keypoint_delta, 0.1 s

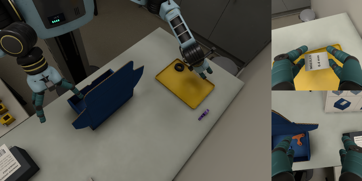R -215 505 240, 23 91 -34, -74 -5 -67, 112, tips 19 -66 131, 19 66 131, -19 66 131, -19 -66 131. L 372 657 526, 53 80 29, 49 0 -87, 42, tips 19 30 130, 19 -29 131, -19 -36 131, -19 36 131. Base. Camera 739, 5 86 51, 100 -6 0

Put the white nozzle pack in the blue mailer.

R500500500t500500500i500500500m500500500r500500500 L439494518493499492529499458t500490498i500515496m500519496r500480496 B500500500
